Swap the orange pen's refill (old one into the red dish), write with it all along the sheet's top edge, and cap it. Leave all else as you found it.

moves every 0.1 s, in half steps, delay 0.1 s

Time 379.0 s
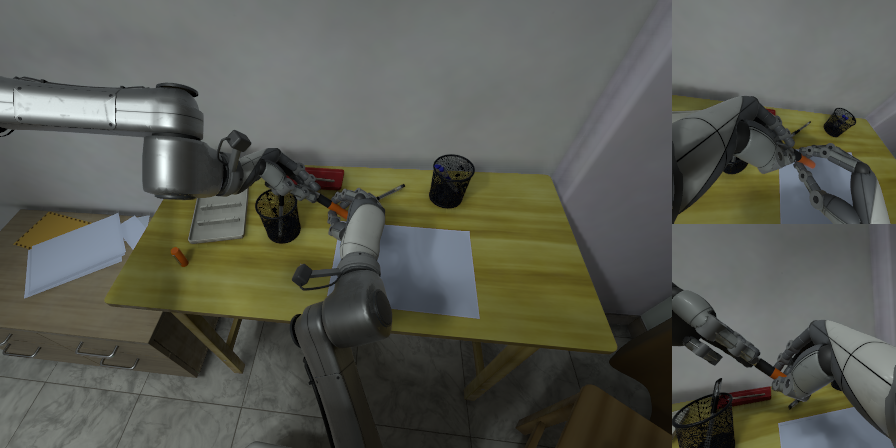C552 R495620355462551578554444563009t516533635i525559635m505559634r488569632e513652225 L483611356573568492504483402007t516462635i525440635m507438636r489454560e364550334

Lt500500499i500498500m500499500
Lt500502500i500496500m500497500
L499498498500502500500t499506500i500492500m500492499r500501503
Lt498509500i500490500m500489499r500502506
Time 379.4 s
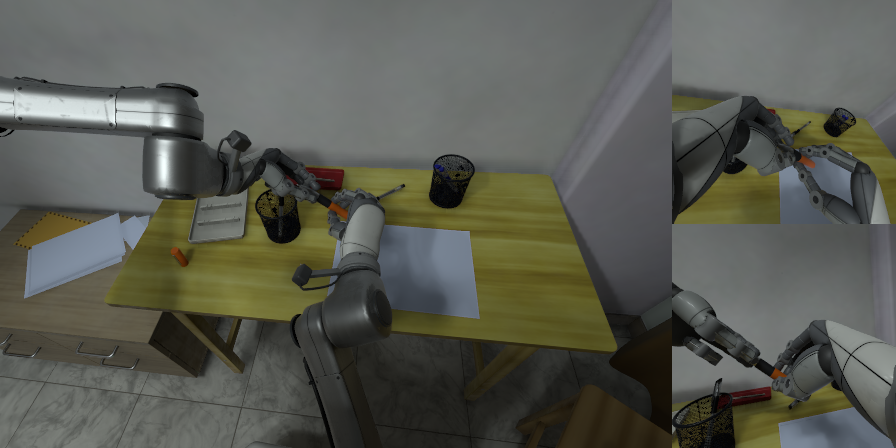C552 R495620355462551578554444563009t516533635i525559635m505559634r488569632e513652225 L483611356573568491504483402011t516464634i526436635m507436636r489454560e364550334

L499498498500500500500t499506500i500494500m500493499r500503507
Lm500498500r500501506
Lr500500505
Lr500500503
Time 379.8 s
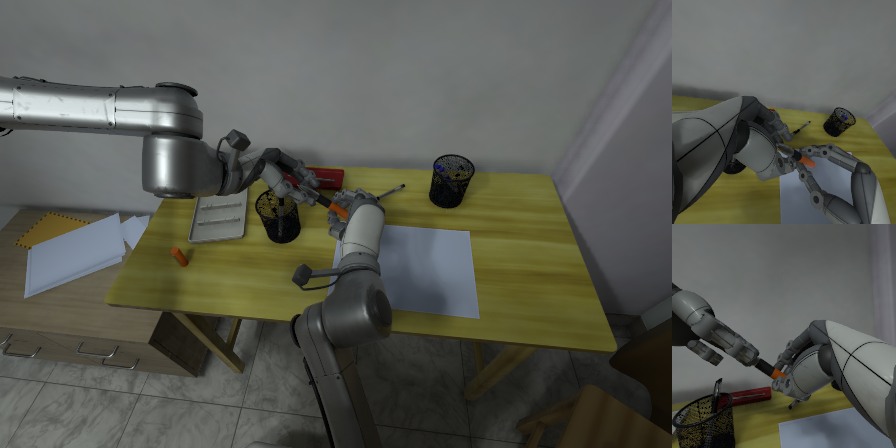C552 R495620355462551578554444563009t516533635i525559635m505559634r488569632e513652225 L483611357573568491504483402026t515471634i526429635m507428635r489456569e364550334

hold
Lr500500501
hold
L501498497497498499500
L501498497485486503500
L502498499469470503500
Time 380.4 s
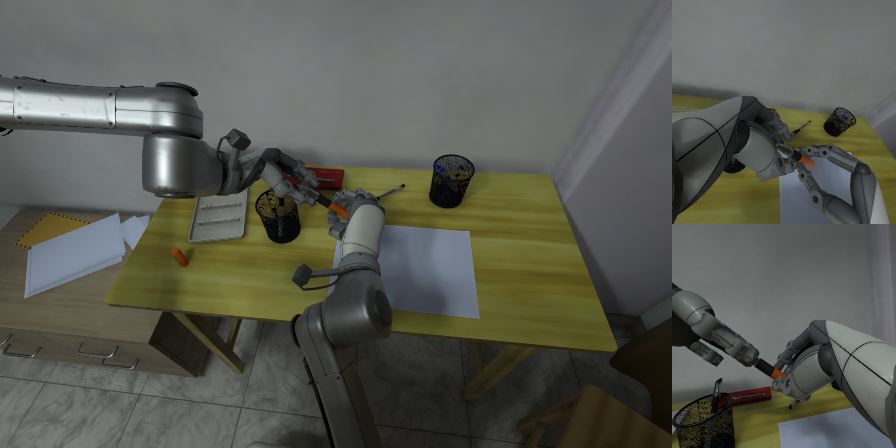C552 R495620355462551578554444563009t516533635i525559635m505559634r488569632e513652225 L483611356573568491506481402026t515471634i526429635m507428635r489456571e364550334

L502498499449452506500e541486509
L502498499433438507500
L502498499425432510500
L501498497424430511500
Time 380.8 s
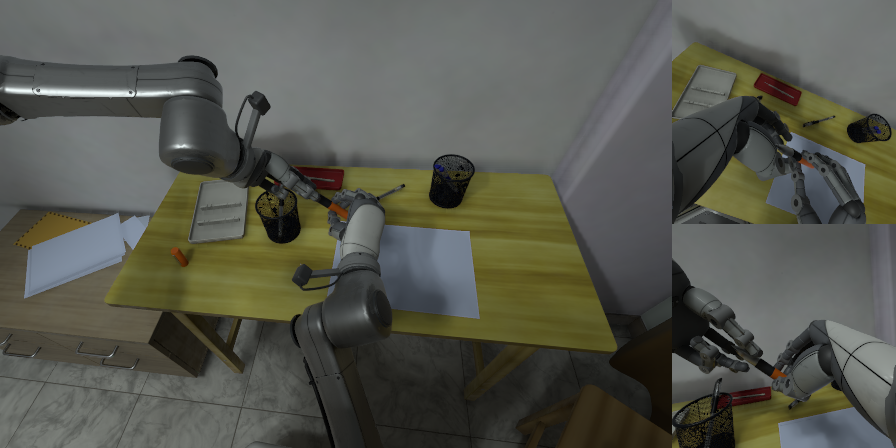C552 R495620355462551578554444563009t516533635i525559635m505559634r488569632e513653225 L483611357574567492541446427026t515471634i526429635m507428635r489456571e372548335

L499498498423430509500
L499498498424432508500
L499498498424432508500
L501498497424430508500
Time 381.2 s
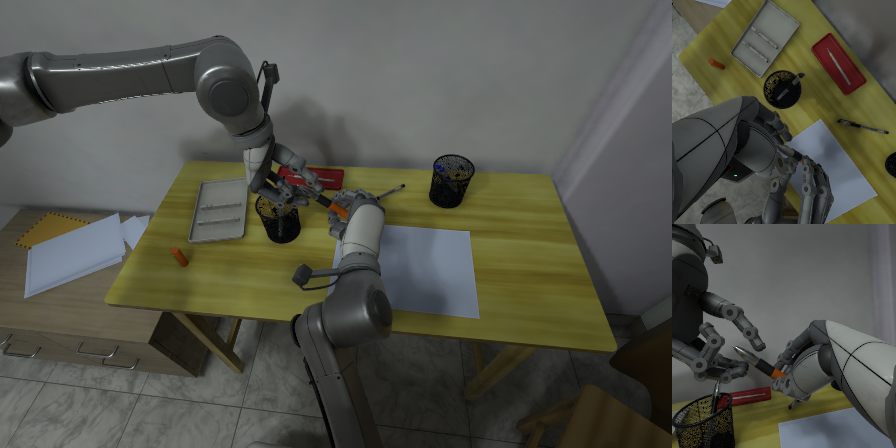C552 R495620355462551578554444563009t516533635i525559635m505559634r488569632e513653225 L483611357573568491567426494026t515471634i526429635m507428635r489456571e381551337

L502500499425432510500
L500500500427432509500
L499500498426430507500
L498500497424430508500
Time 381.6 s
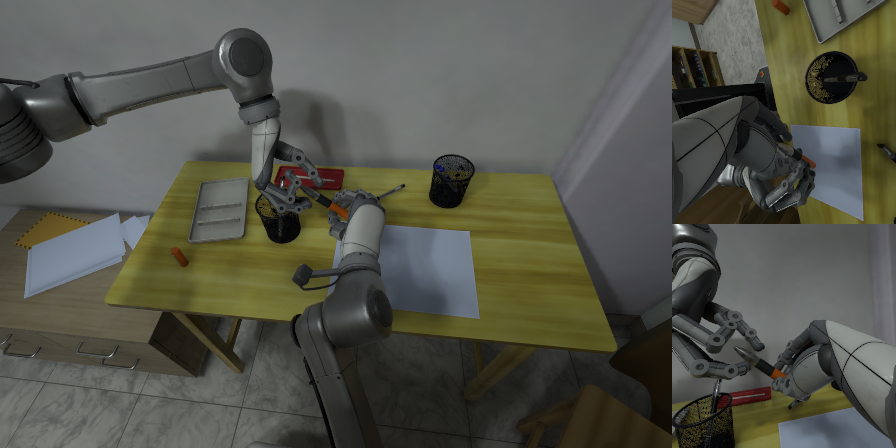C552 R495620355462551578554444563009t516533635i525559635m505559634r488569632e513653225 L483611357573568491556448565026t515471634i526429635m507428635r489456571e388560337

L498500497424430508500
L499502498426430507500
L499500498426430507500
L496500498426430507500
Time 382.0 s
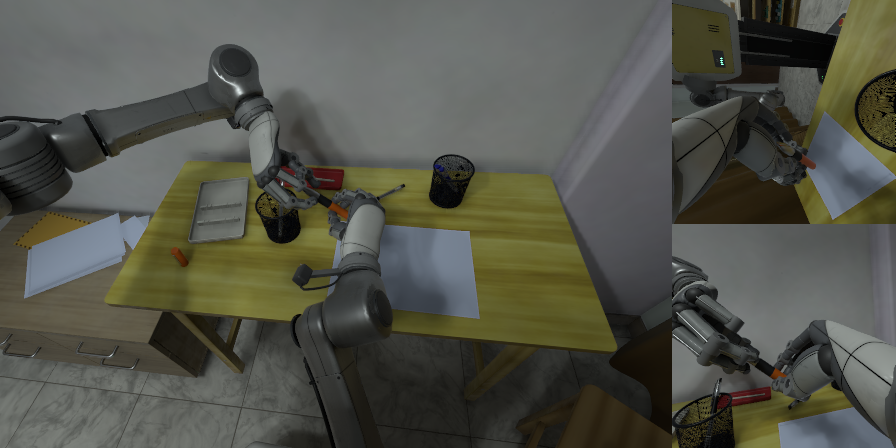C552 R495620355462551578554444563009t516533635i525559635m505559634r488569632e514653225 L483611357573568491513499599026t515471634i526429635m507428635r489456571e387573335

L498500497426430507500
L498500497426430507500
L499500498426430507500
L499500498424428508500
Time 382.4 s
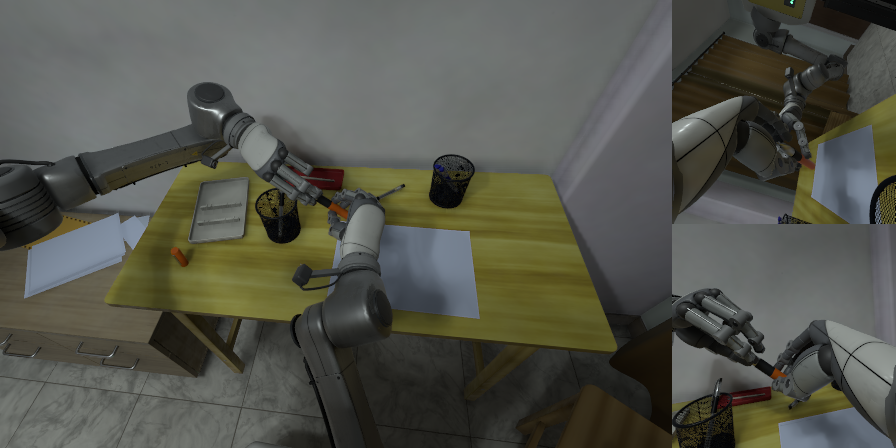C552 R495620355462551578554444563009t516533635i525559635m505559634r488569632e514653225 L483611357572568491463549579026t515471634i526429635m507428635r489456571e377587330

L498500497426428507500
L500500496426428507500
L500498496426428507500
L500498496426428507500
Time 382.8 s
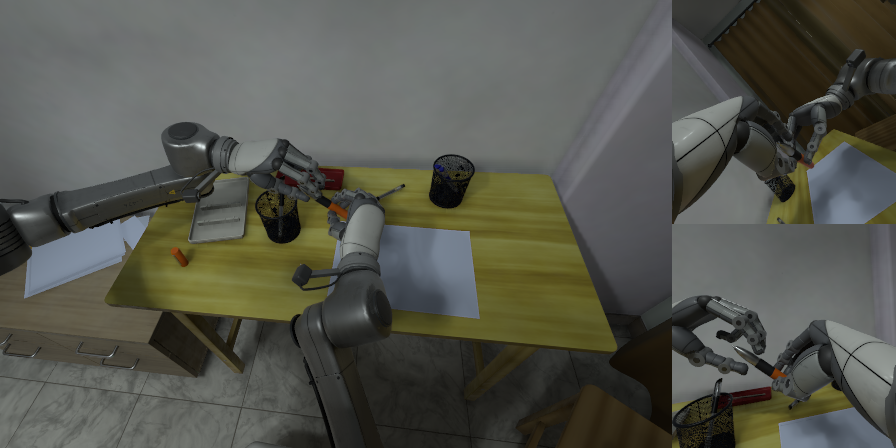C552 R495620355462551578554444563009t516533635i525559635m505559634r488569632e514653225 L483612357572569490433573514026t515471634i526429635m507428635r489456571e361597322

L500498496426428507500
L501496497427428509500
L502496496427428509500
L501496497427428509500e499412532
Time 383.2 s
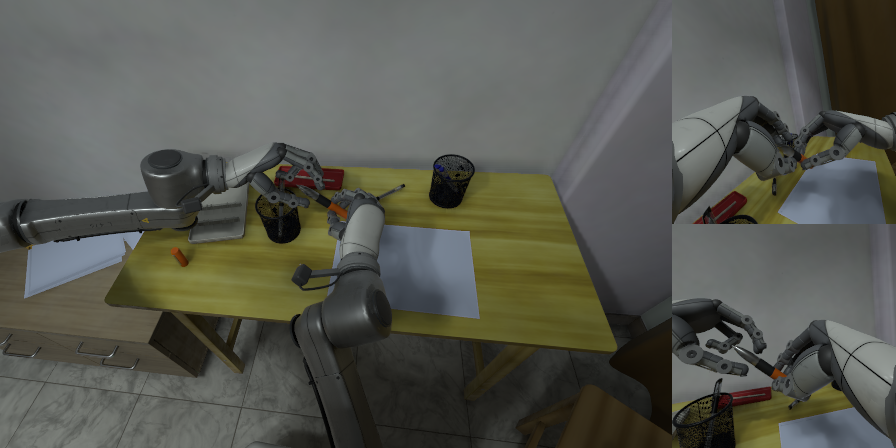C552 R495620355462551578554444563009t516533635i525559635m505559634r488569632e514653225 L483611357573568490441555441026t515471634i526429635m507428635r489456571e350592320

L499498498427430509500
L498498497427430512500
L498500494426430514500e547434536
L498500494426430514500e559434536
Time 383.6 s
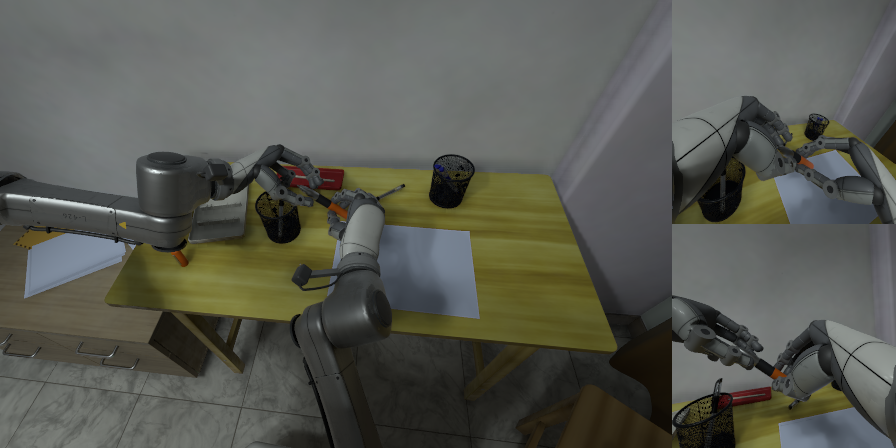C552 R495620355462551578554444563009t516533635i525559635m505559634r488569632e513652225 L483611357574566490481506402026t515471634i526429635m507428635r489456571e352576327

L500498496426430514500
L500496496430432514500
L501496494441446512500e553456520
L500496496458460508500
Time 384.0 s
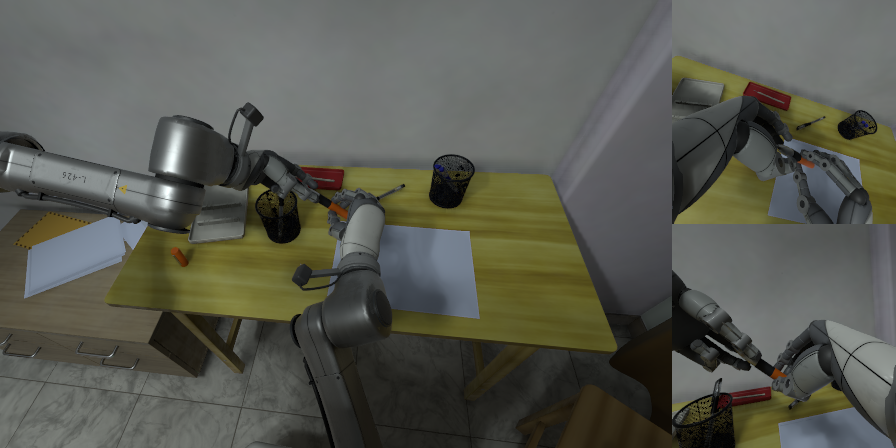C552 R495620355462551578554444563009t516533635i525559635m505559634r488569632e513652225 L483612357574566491530455416026t515471634i526429635m507428635r489456571e364565333

L498494497478478507500
hold
hold
hold
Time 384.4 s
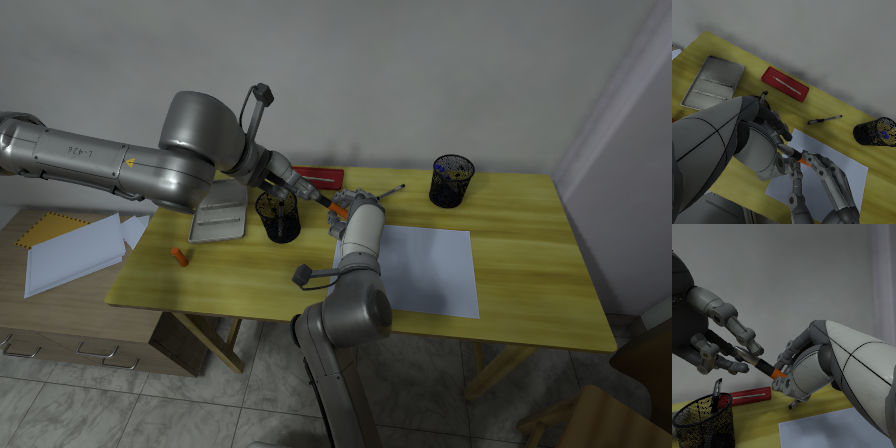C552 R495620355462551578554444563009t516533635i525559635m505559634r488569632e513652225 L483611357573568491542445428026t515471634i526429635m507428635r489456571e369560335

L500498500500502500500t500498500i500501500m500502500
Lt501495500i500504500m500505500
L500498500t501495500i500504500m500505500
Lt501495500i500505500m500505500
Lt501496500i500505500m500505500
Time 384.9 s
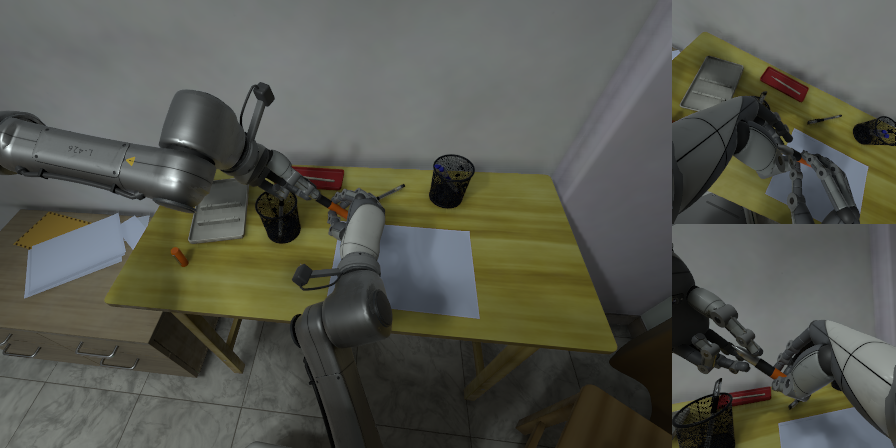C552 R495620355462551578554444563009t516533635i525559635m505559634r488569632e513652225 L483611357573568490542445428018t516467634i526432635m507432635r489456571e369560335

Lt501496500i500505500m500505500
Lt501496500i500505500m500505500
Lt500501500i500505500m500503500
Lt500501500i500505500m500500499
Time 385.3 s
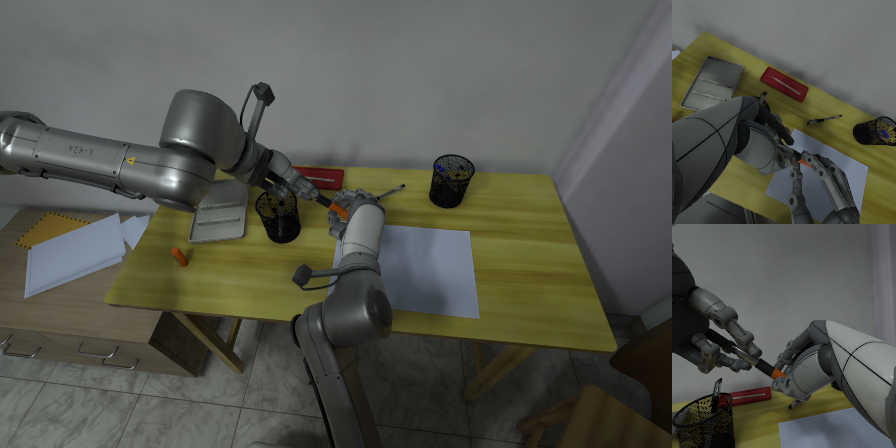C552 R495620355462551578554444563009t516533635i525559635m505559634r488569632e513652225 L483611357573568490542445428009t516463635i526438635m507437636r489456571e369560335

Li500505500
Lt501494499i499501499m500503499
L501498497502502499500t501490497i499502498m500506498r500500498
L501498497515516497500t501490497r500500497
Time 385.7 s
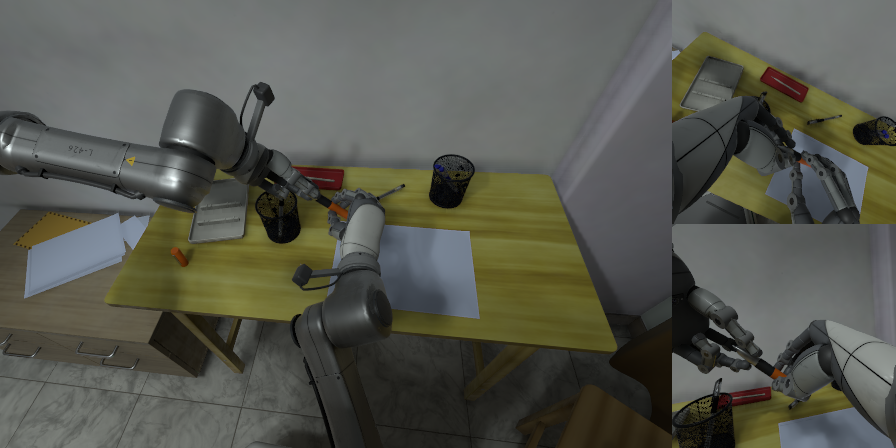C552 R495620355462551578554444563009t516533635i525559635m505559634r488569632e513652225 L483611357573568490542445428007t516464635i526443635m507438635r489456571e369560335

L499498498533532496500t501490497i499503499m500507498r500500497
L499498498555550493500t501489497i499504499m499508497r500500497
L499498498572564490500t501487496i499505498m499509496r500500497e445544478
L498500497578572488500t501485495i499506497r500500497
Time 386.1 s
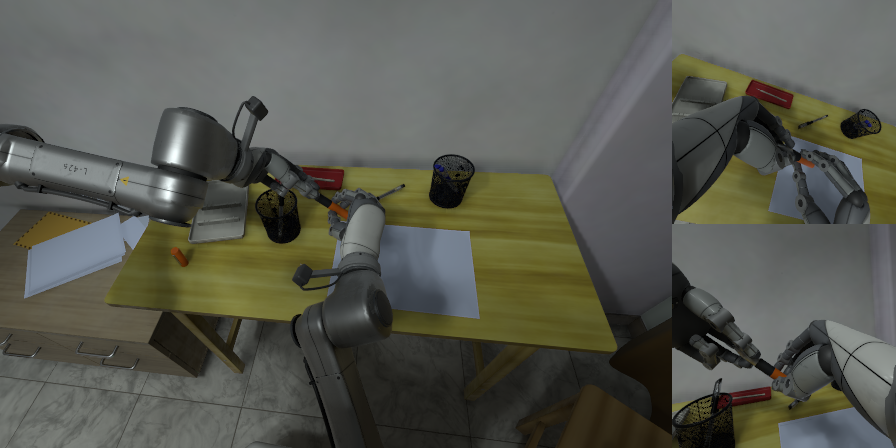C552 R495620355462550578554444563009t516533635i525559635m505559634r488569632e513652225 L483611357573568490522463410005t517462634i525443635m507438636r489456568e364564333

L498500497578574488500t501484494m500510495r500499497
L499500498580574487500t501483494r500499497e448568464
L501498497580574487500t501483494r500499497
L498500497578574488500t501483494i498504499r500499497
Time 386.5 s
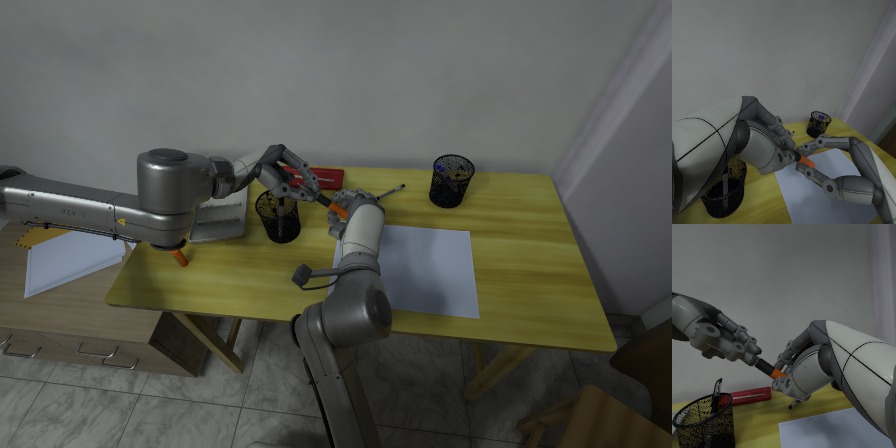C552 R495620355462551578554444563009t516533635i525559635m505558634r488569632e513652225 L483611357572568490469519407004t517461634i526444634m507439635r489455564e352575327

L498502497578574488500t501483494m499511495
L497502499577574486500t501483494r500499498
L498502501577574486500t501483494i499505498
L498500501578574488500t500483494
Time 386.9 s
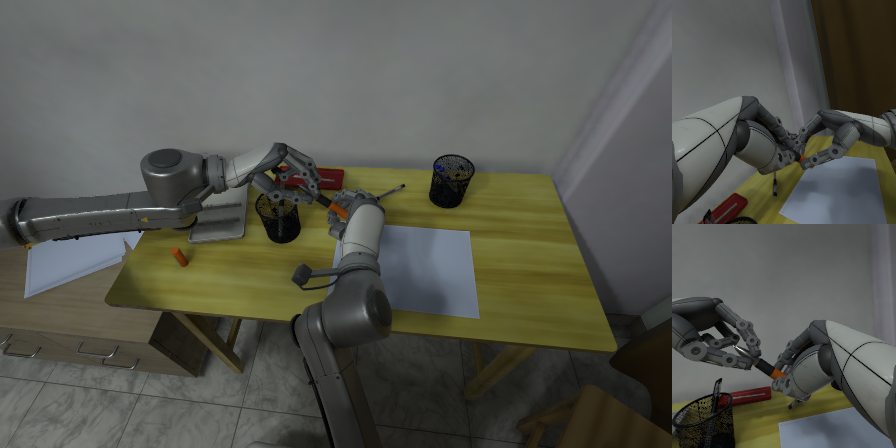C552 R495620355462551578554444563009t516533635i525559635m505558634r488569632e513652225 L483611356572569491434564460004t517461634i525444635m507439635r489454561e351593320

L500498500578574488500t500483494
L502498499578574488500t500483494
L503496501576574489500t500483494
L503496501577574491500t500483494i499504498
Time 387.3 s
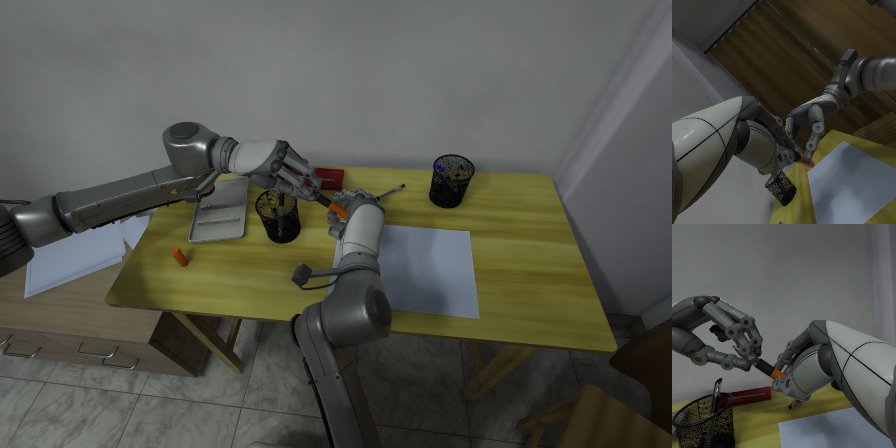C552 R495620355462551578554444563009t516533635i525559635m505559634r488569632e513652225 L483612357573568491439570538004t517461634i525444634m507439635r489454560e364597323

L503494501577574491500t500483494
L502494499578574492500t500483494m499511494
L502494499580574491500t500484494
L502494499580574491500t499484494
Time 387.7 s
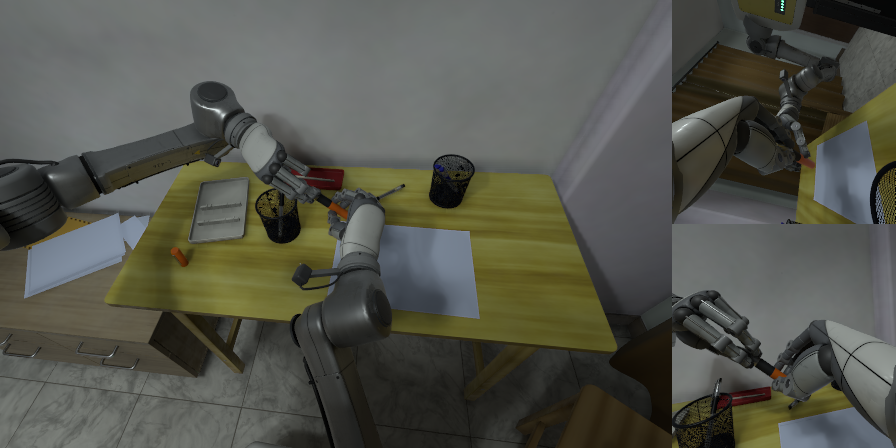C552 R495620355462551578554444563009t516533635i525559635m505559634r488569632e513652225 L483612357573567491480534592004t517461634i525443634m507439635r489454560e380585331

L502494499578574492500t499484494
L502494499578574492500t499484495
L502494499576572492500t499484495
L502494499562558493500t499484494
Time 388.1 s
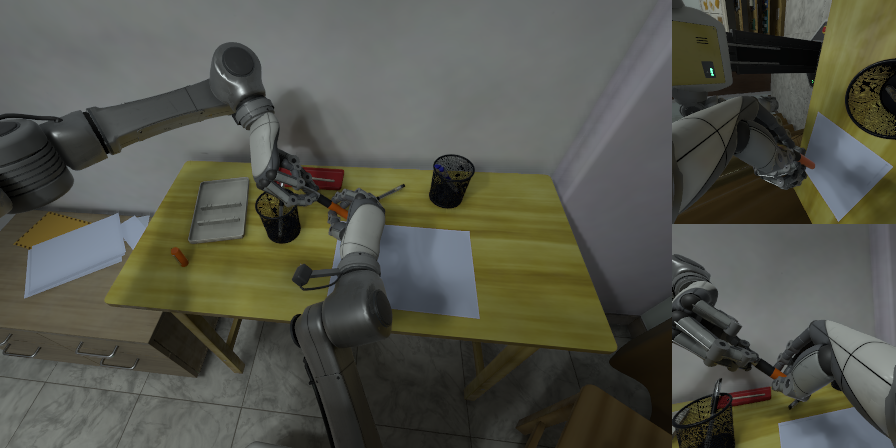C552 R495620355462550578554444563009t516533635i525559635m505559634r488569632e513652225 L483612357574567490534477591003t517461634i525443634m506439635r489454560e389570336

L501496497547540496500t499484494
L499496498525522498500t499484494
Lt498485494m499512494
Lt498487496i499503499m500511495
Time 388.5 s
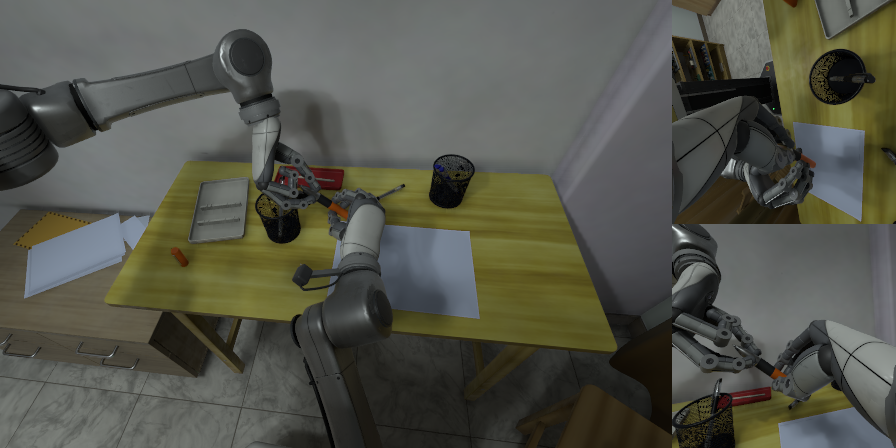C552 R495620355462550578554444563009t516533635i525559635m505559634r488569632e513652225 L483612357573568490557447562003t517460634i525443634m506439635r489454560e389562337

L501498497500500500500t497490497i500502500m500509496
Lt498493498i500502500m500507497
Lt499497499i500501500m499503499
Lt500499500i500500499m499500500
Lt500500499i500499499
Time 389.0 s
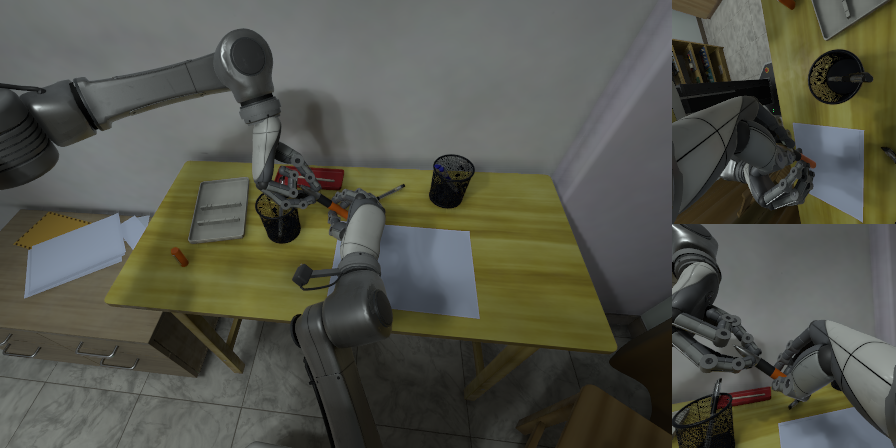C552 R495620355462550578554444563009t516533635i525559635m505559634r488569632e513652225 L483612357573568490558447562005t517462634i526443635m506438636r489454560e389562337

Lt500500499m500499499
Lt500501499i499499500
Lt500503500i500497500m500497499
Lt499507501i500490501m500493500r500501503
Lt499508501i501485501m501490500r500503506
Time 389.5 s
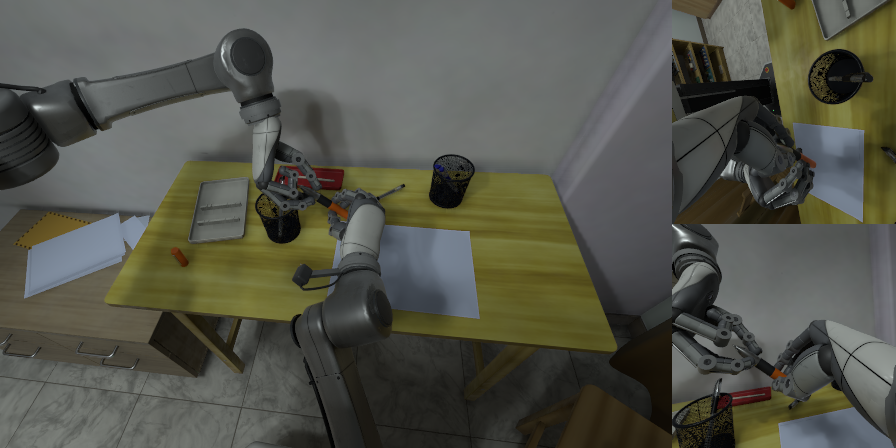C552 R495620355462550578554444563009t516533635i525559635m505559634r488569632e513652225 L483612357573568490558447562011t516464633i526439634m506435635r489454560e389562337

Li500489500m501493500r500503507
Li500496500m501498500r500501506
Lr500500505
hold
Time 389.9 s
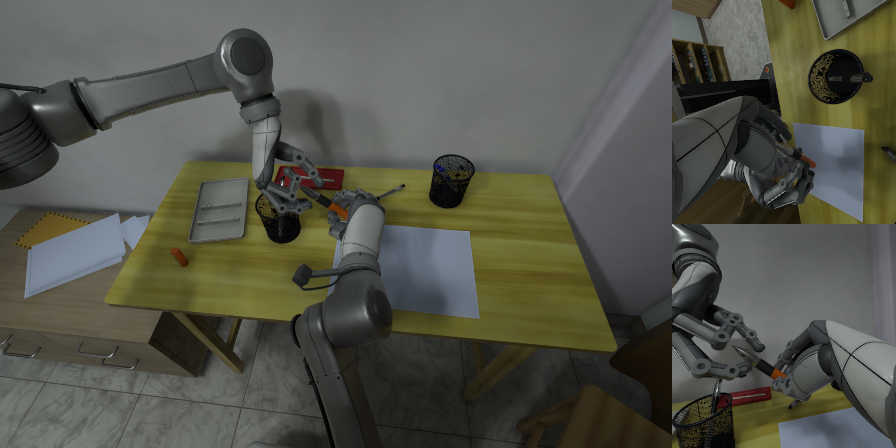C552 R495620355462551578554444563009t516533635i525559635m505559634r488569632e513652225 L483612357573568490558447562028t515471634i526427635m507427635r489457568e389562337

Lr500500502
Lr500500501
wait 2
L492492498
L486484500
L472472501
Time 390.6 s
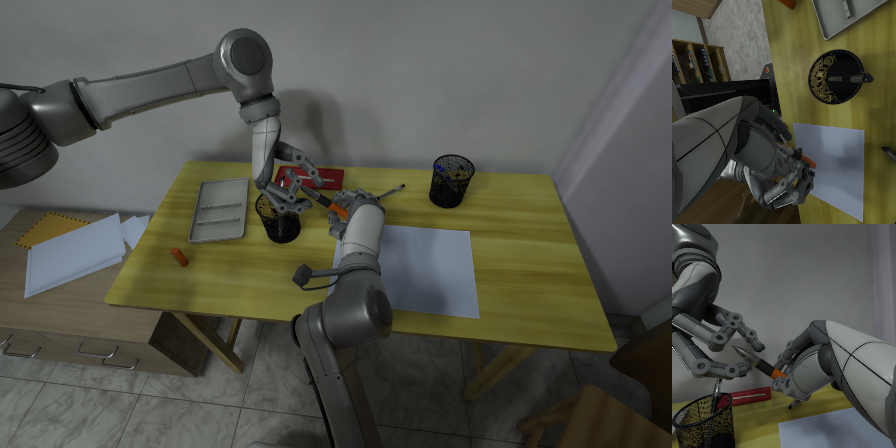C552 R495620355462551578554444563009t516533635i525559635m505559634r488569632e513652225 L483611357573568490558447562027t515471634i526427635m507428635r489457571e388562337

L461464502
L452464500500500496500
L452470495499500491500
L459488484499500484500
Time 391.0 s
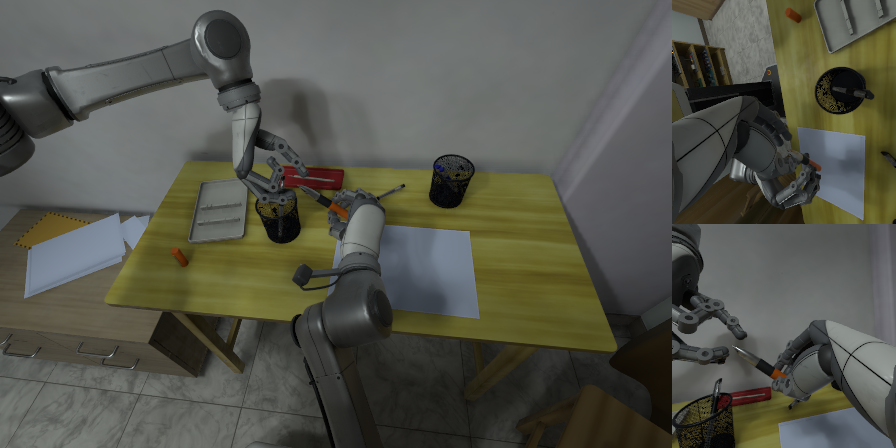C552 R495620355462550578554444563009t516533635i525559635m505559634r488569632e513652225 L475605358574567490557446562027t515471634i526427635m507428635r489457571e381559337

L468510473497498476500
L475528464497496469500
L478538459497496466500
L481542455498494463500
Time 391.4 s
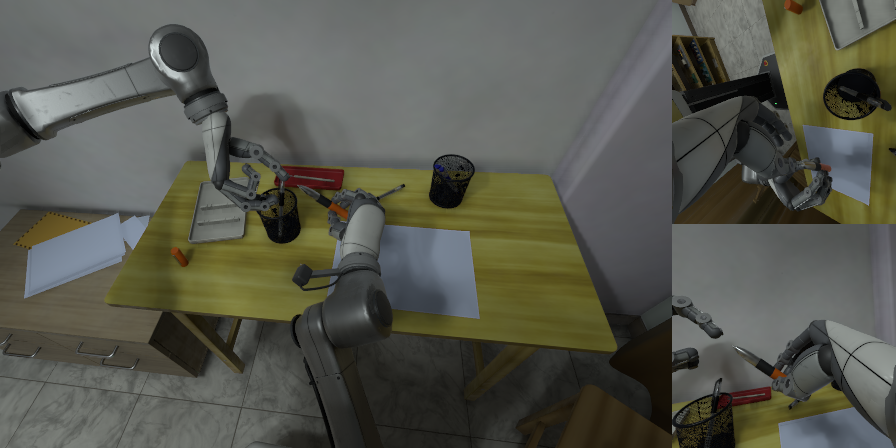C552 R495620355462551578554444563009t516533635i525559635m505559634r488569632e513652225 L468606353584554491546438564027t515471634i526428635m507428635r489457571e365566333

L482540454498490463500
R496498498498500497500 L481538453499486465500
R492498495496500491500e525496513 L481538453501484464500
R483496492492500484500e547492522 L481538453500482467500
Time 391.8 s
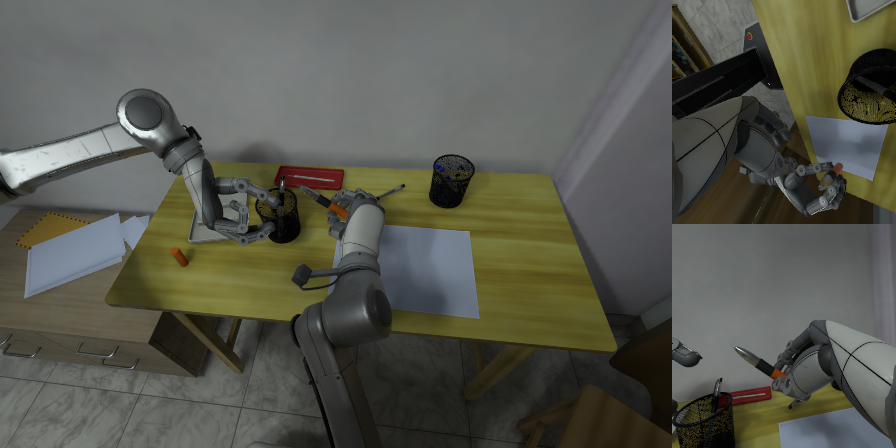C552 R495620355463551577554444563009t516533635i525559635m505559634r488569632e514652225 L465613344595530497524430567027t515471634i526428635m507428635r489457571e349582323

R476496489489498479500e557488533 L481536453501480468500
R471496488484498472500e546486542 L481534453503478472500
R466498488481498467500 L480532451503474475500
R464496488483496466500 L480530454501472476500
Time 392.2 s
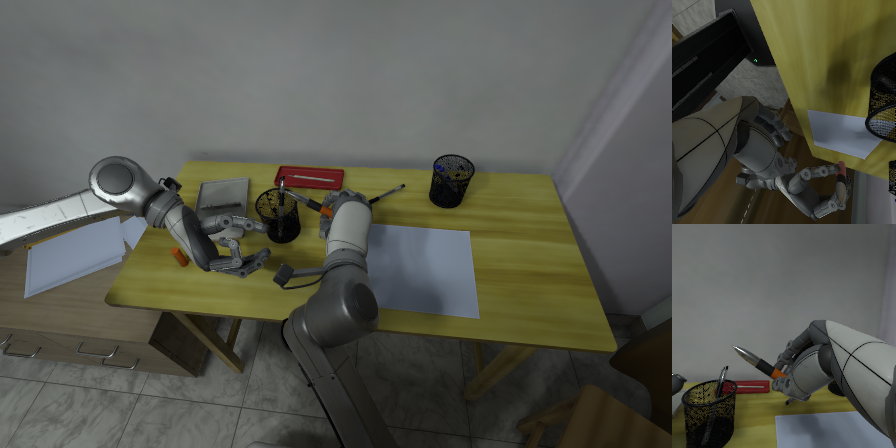C552 R490620353471563572544442568009t516533635i525559635m505559634r488569632e523650231 L461620335599507512497426567027t515471634i526428635m507428635r489457571e335598307

R463496486483496466500 L480530454502470477500
R463498486481496467500e507484562 L481528453503468482500
R464498488481496467500e508480568 L481528453502466484500
R465498489481496467500e499482565 L481528455501464487500
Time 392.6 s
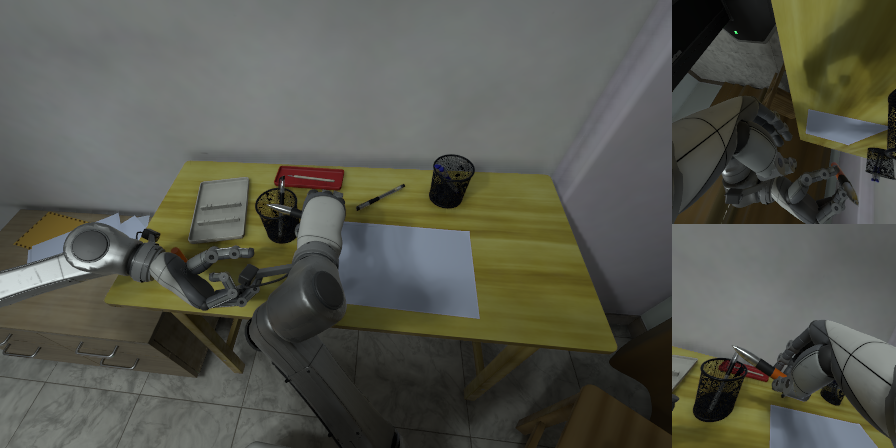C552 R483621350488577563528442577009t516533635i525559635m505559634r488569632e525648241 L456626326594491534470428562027t515471634i526428635m507428635r489457571e325609289

R465500487482494469500e488484555 L480526458502464492500
R468502487487490475500 L481522460500468496500
R474504488488484481500 L487514461500474496500e484498472
R478506488489480486500 L490512462501474497500e500548422
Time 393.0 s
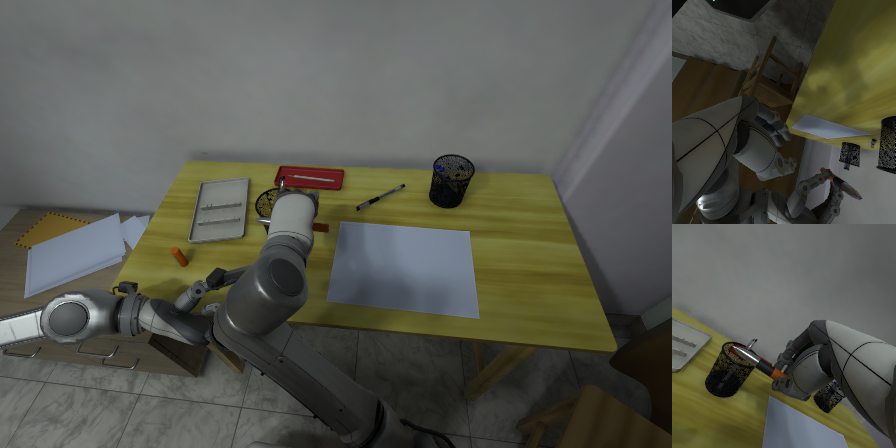C552 R476622347503585553511447584009t516533635i525559635m505559634r488569632e524645252 L451632318581485557450430551027t515471634i526428635m507428635r489457571e319610278

R476508485489474490500 L487518461498468501500
R475510483487468491500 L479522464498464504500
R475512483487464491500 L475522464497462507500
R474514486488462493500 L476522463495462508500
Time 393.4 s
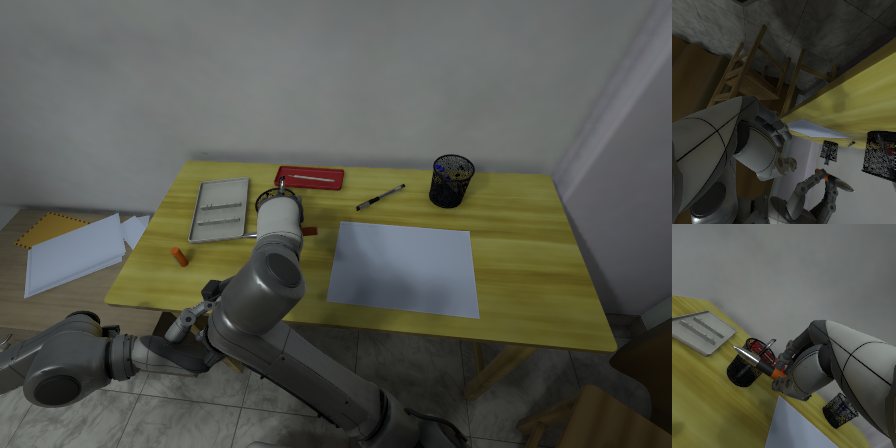C552 R470624344502589546490455589009t516533635i525559635m505559634r488569632e528642256 L447635311566484574439431539027t515471634i526428635m507428635r489457571e322626250

R474514486488464493500 L477522460494462509500
R473512484488464493500e538476523 L478520459493462512500e609532311
R473514484487464494500 L478520459493464512500e635516306
R474512486487464494500 L481524463493466512500e639496328
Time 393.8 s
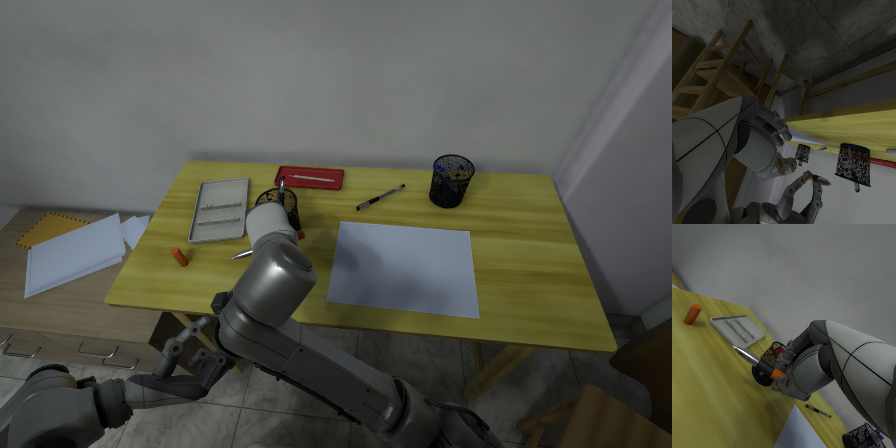C552 R464628341497593538464464586009t516533635i525559635m505559634r488569632e535638259 L441640304544491590435428524027t515471634i526428635m507428635r489457571e339636211

R474512486488464493500 L485532469493470512500e623482366
R471512485488464493500 L490542480492476510500e603478405
R471514485487464491500 L493552493494486506500e566486448
R470514486487464491500 L497552499498492504500e529496482
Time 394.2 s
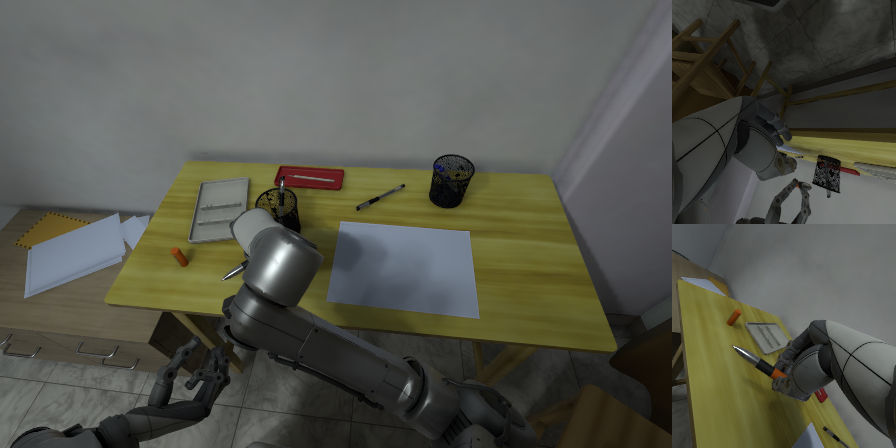C552 R458631338494596528440474576009t516533635i525559635m505559634r488569632e541633266 L436648298524498597437424514027t515471634i526428635m507428635r489457571e364633181

R470514486488464493500 L499542503e506504501
R470512486487464494500 L501526502e497504507
R470512486487464494500 L500510500e497504507
R475510487490468495500 Le499502503
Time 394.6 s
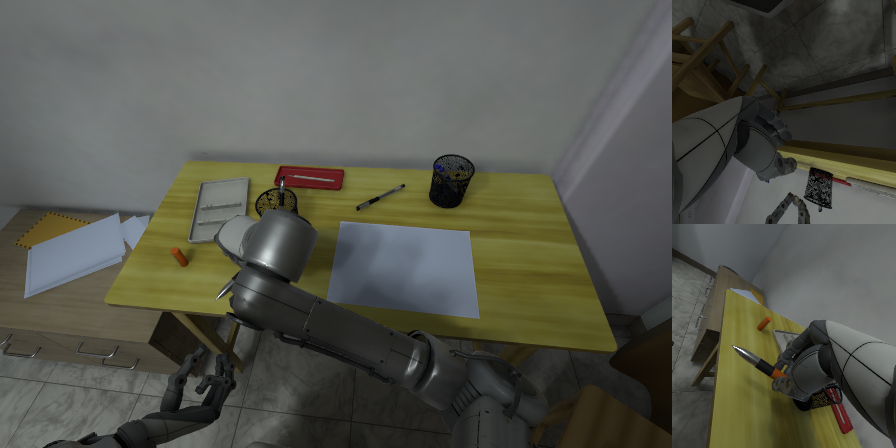C552 R452635334494598517421485559009t516533635i525559635m505559634r488569632e544626273 L436657299520500598437423513027t515471634i526428635m507428635r489457571e367633180

R487506491493482497500
hold
hold
hold
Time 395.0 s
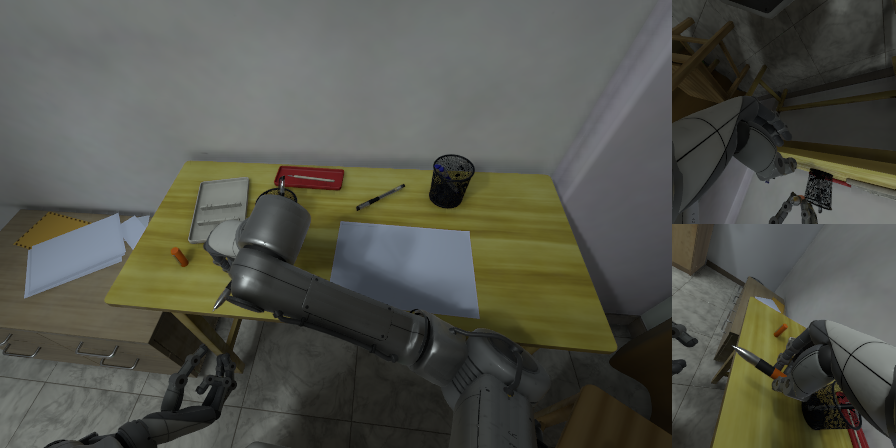C552 R448636332495599511412490547009t516533635i525559635m505559634r488569632e545622278 L435657299520500598437423513027t515471634i526428635m507428635r489457571e367633180

hold
R498498501
hold
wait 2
R488504493495486496500
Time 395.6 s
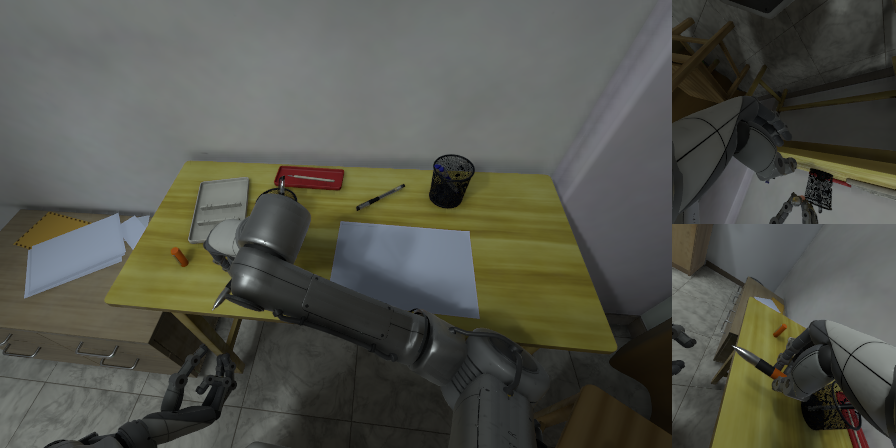C552 R448636333494599511412490547009t516533635i525559635m505559634r488569632e545622278 L435657299520500598437423513027t515471634i526428635m507428635r489457571e367633180

R475512487491470494500
R470516486490466492500 L500500500
R472516487490468492500
R478522488491474494500
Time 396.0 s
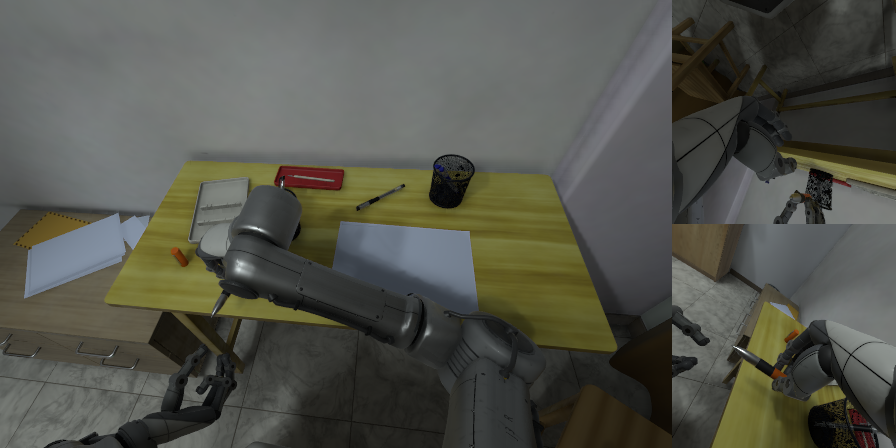C552 R444639331497600506406495532009t516533635i525559635m505559634r488569632e543617284 L436657299520500598437423513027t515471634i526428635m507428635r489457571e367633180

R485528491493482497500
R491536494496490498500
R497540495
R501538497
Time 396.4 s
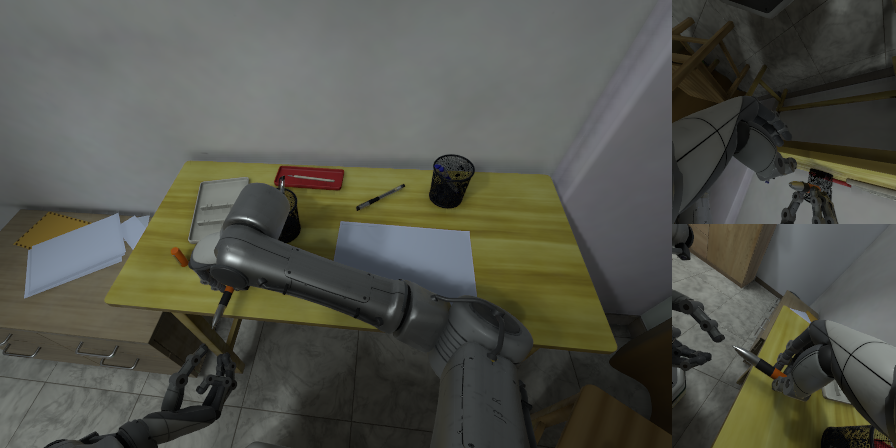C552 R441645329500600500402500518009t516533635i525559635m505559634r488569632e540615287 L436657299520500598437423513027t515471634i526428635m507428635r489457571e367634180

R501532497
R500522500
R500514500
hold
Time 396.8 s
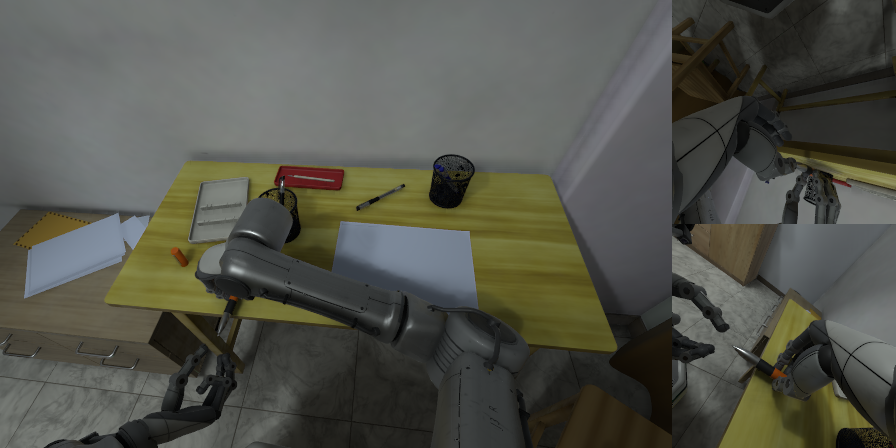C552 R441652329500600500402500518009t516533635i525559635m505559634r488569632e540618285 L436657299520500598437423513027t515471634i526428635m507428635r489457571e367634180

hold
hold
hold
R501500497
R501502497
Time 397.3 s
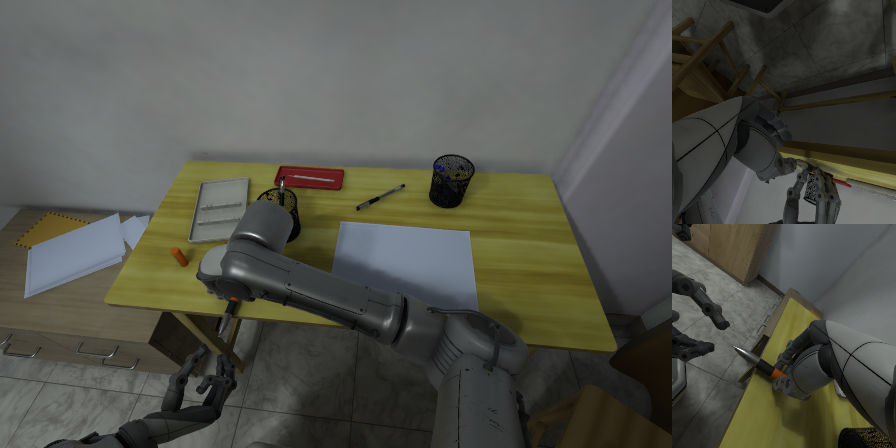C552 R441653329500600500402500518009t516533635i525559635m505559634r488569632e540619284 L436657299520500598437423513027t515471634i526428635m507428635r489457571e367634180

R499506498
R499508498
R499508498
R501506497
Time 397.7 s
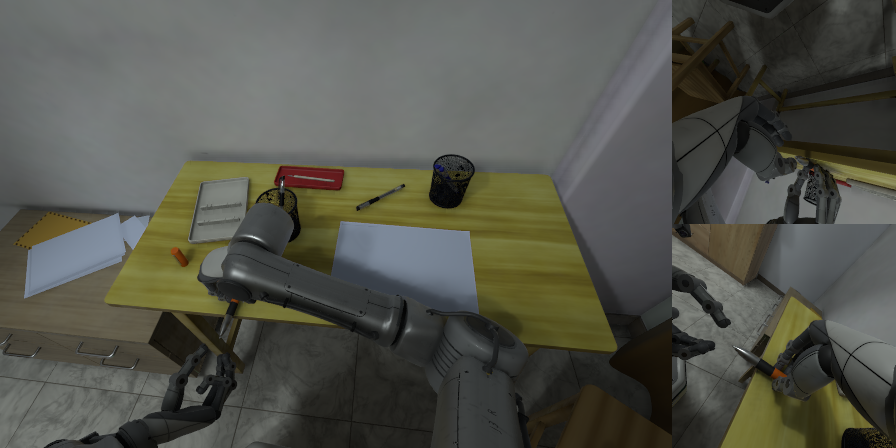C552 R441655329500600500402500518009t516533635i525559635m505559634r488569632e540619284 L436657299520500598437423513027t515471634i526428635m507428635r489457571e367634180

R502508499
R502512499
R500498500
hold
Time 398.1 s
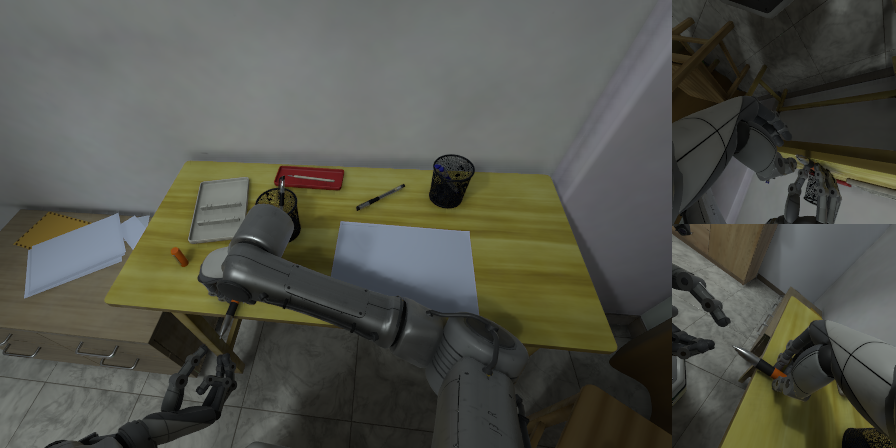C552 R441655329501600500402501518009t516533635i525559635m505559634r488569632e540619284 L436657299520500598437423513027t515471634i526428635m507428635r489457571e367633180

hold
R500498496
hold
hold
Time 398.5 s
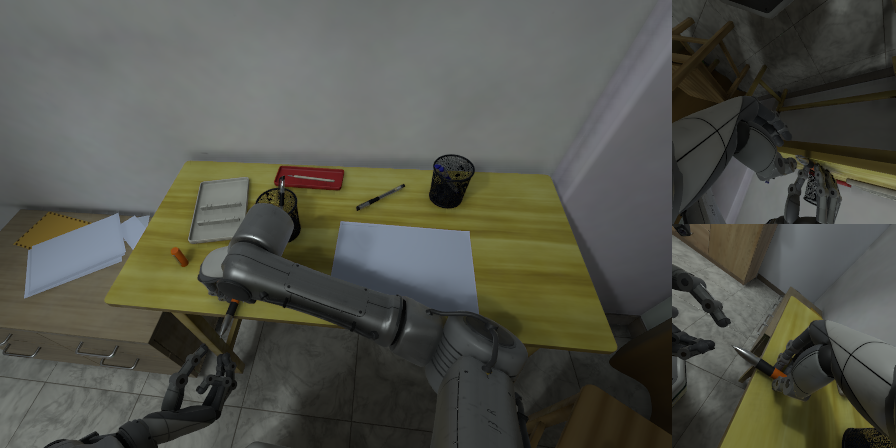C552 R441655329501600500402500518009t516533635i525559635m505559634r488569632e540619284 L436657299520500598437423513027t515471634i526428635m507428635r489457571e367634180

R502502499t502513497i499497499m501500500r500497500 L501498497495500482500e485500507
R502506499t504530490i498488495m501495498r500494500 L502498499491500460500
Rt506544480i496479490m501490495r500491500 L502498499489500438500
Rt507547476i495475487m500486493r500489500 L504498500487502420500
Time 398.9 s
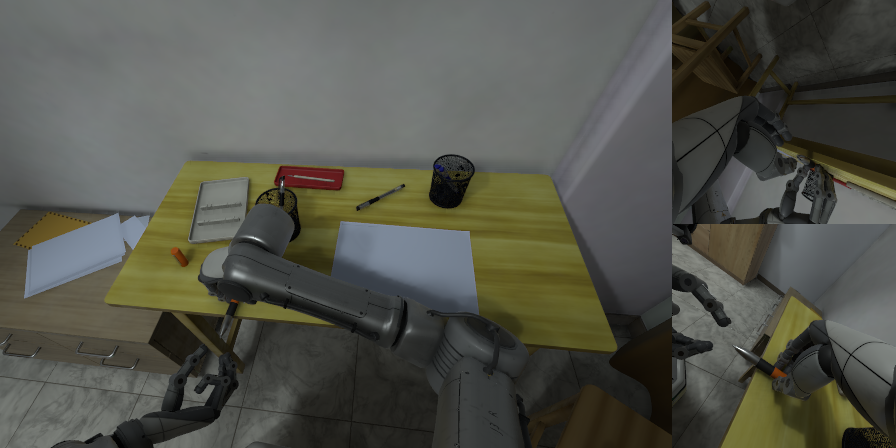C552 R441655329500600500402500518010t516534635i526560636m506561635r488565632e540619284 L436657299520500598424437516027t515471634i526428635m507428635r489457571e362634182

Rt507546476 L498502501484500415500e288476732
Rt507546476i495474487m498485492r500492496 L489508502481498419500
Rt507547475r501490496 L490504499484500415500
Rt507547476r501492496 L496500498484502413500
